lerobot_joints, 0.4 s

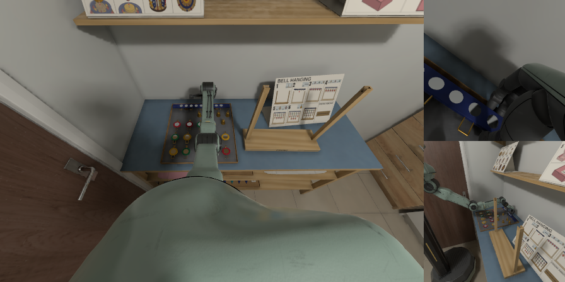R joints 19 47 52 0 -62 0, 834 -235 835, 0 0 -100, 95 -32 0, 35, tips 20 28 149, 31 82 150, 8 82 150, -13 48 80. Torso joints 583. Base. Camera 96 -23 1550, 51 -18 -84, -33 -94 0
{"j1.pos": 18.8, "j2.pos": 46.9, "j3.pos": 52.1, "j4.pos": 0.1, "j5.pos": -61.9, "j6.pos": -0.1, "grip.pos": 30, "thumb_x.pos": 20.0, "thumb_y.pos": 27.7, "thumb_z.pos": 148.9, "index_x.pos": 30.5, "index_y.pos": 81.8, "index_z.pos": 150.0, "middle_x.pos": 7.7, "middle_y.pos": 81.7, "middle_z.pos": 149.9, "ring_x.pos": -13.2, "ring_y.pos": 48.4, "ring_z.pos": 79.9, "t1.pos": 582.9, "forward.pos": 0.0, "left.pos": 0.0, "turn_left.pos": 0.0}

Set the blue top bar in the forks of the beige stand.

{"j1.pos": 18.8, "j2.pos": 47.0, "j3.pos": 52.2, "j4.pos": 0.1, "j5.pos": -62.0, "j6.pos": -0.1, "grip.pos": 14, "thumb_x.pos": 21.6, "thumb_y.pos": 46.9, "thumb_z.pos": 144.2, "index_x.pos": 29.7, "index_y.pos": 73.1, "index_z.pos": 147.3, "middle_x.pos": 8.0, "middle_y.pos": 72.3, "middle_z.pos": 146.4, "ring_x.pos": -13.2, "ring_y.pos": 48.4, "ring_z.pos": 75.9, "t1.pos": 582.9, "forward.pos": 0.0, "left.pos": 0.0, "turn_left.pos": 0.0}
